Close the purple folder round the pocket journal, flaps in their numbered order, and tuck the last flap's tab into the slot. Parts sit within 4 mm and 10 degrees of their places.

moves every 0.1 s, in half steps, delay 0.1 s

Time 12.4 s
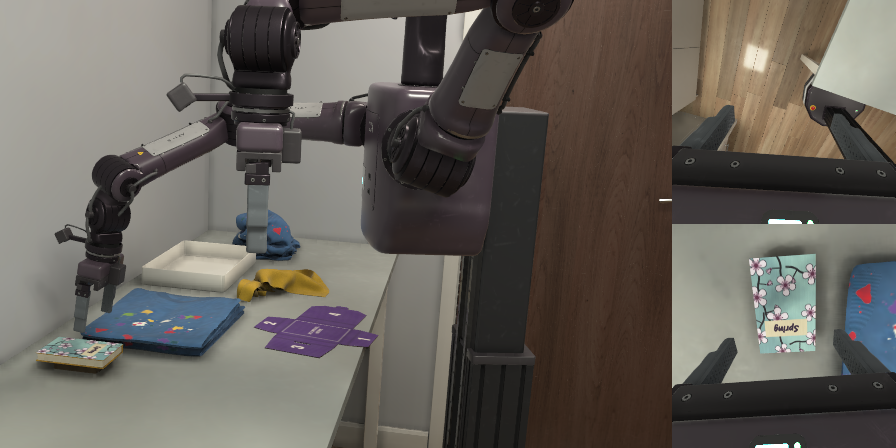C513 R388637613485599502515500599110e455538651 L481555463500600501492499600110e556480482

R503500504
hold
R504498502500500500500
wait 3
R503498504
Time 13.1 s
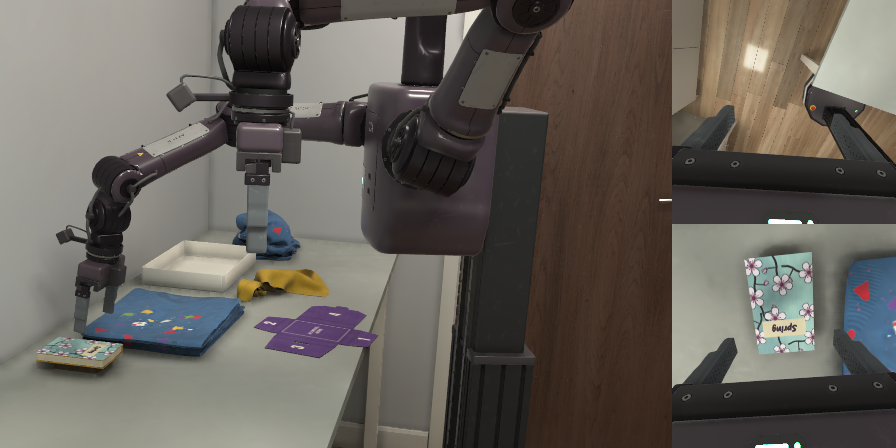C513 R389638613485599502517500599110e455538651 L481555463500600501492499600110e556480482

R504496505
hold
hold
R492526502
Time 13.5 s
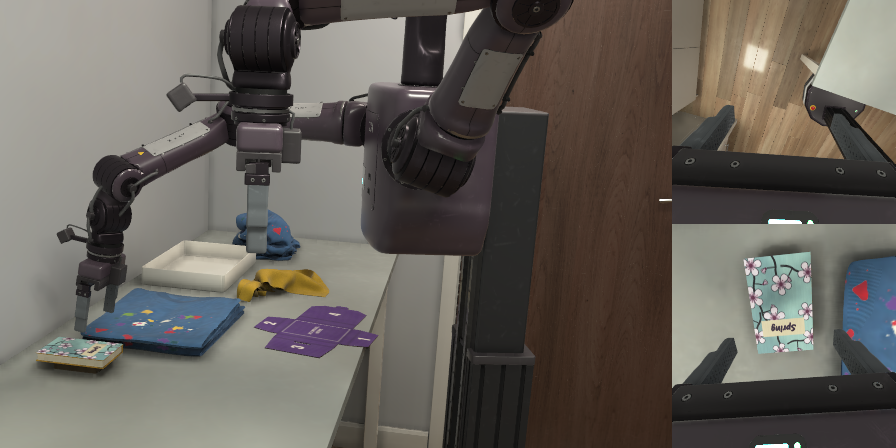C513 R389637614485599502517500599110e455538651 L481555463500600501492499600110e556480482

R480552503
R485562503
R490556501
R499548502
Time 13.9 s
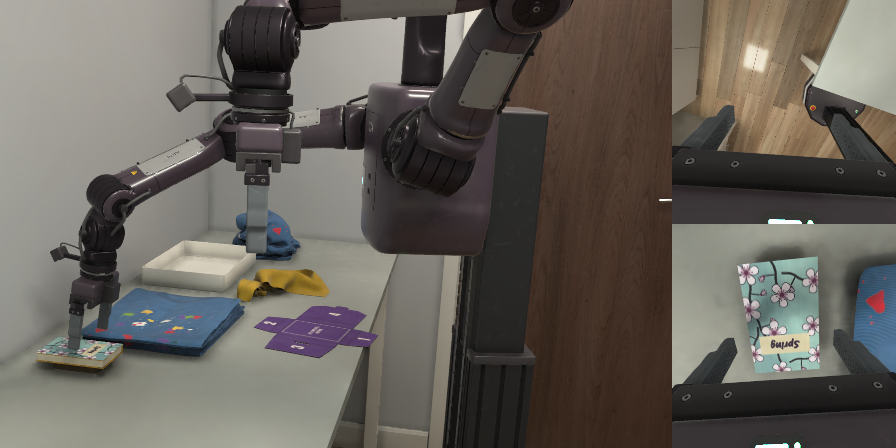C513 R385648614486599502517500599110e455545645 L481555463500600501492499600110e556480482

R504538502502500501473
R504522505
hold
hold
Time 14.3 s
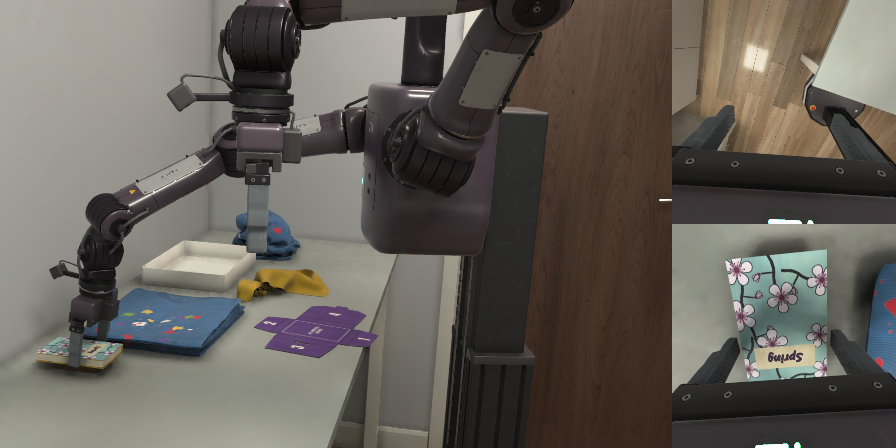C513 R385656614486599503517499599096e456552640 L481555463500600501492499600110e556480482

hold
hold
R504492502
R504470502499500502490
R504446502499494502500
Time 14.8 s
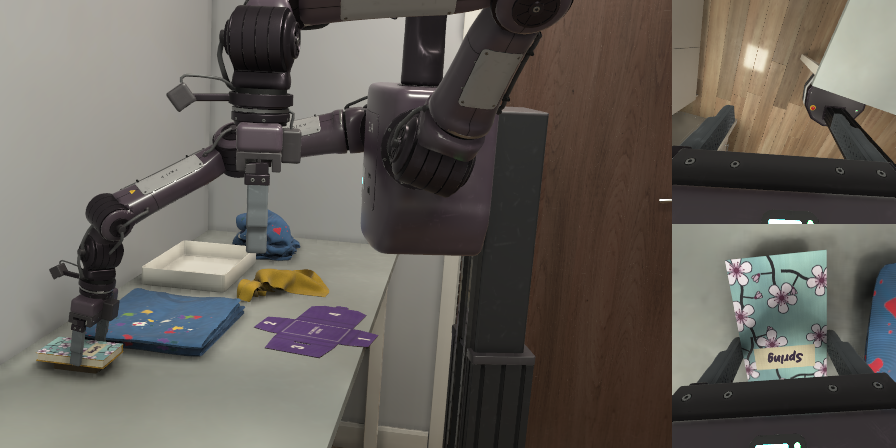C513 R385655614486599503517499599090e456551640 L481555463500600501492499600110e556480482

R504442505498466499500
R505448503499438497500
R511452501500428500500
R514456499500426500500
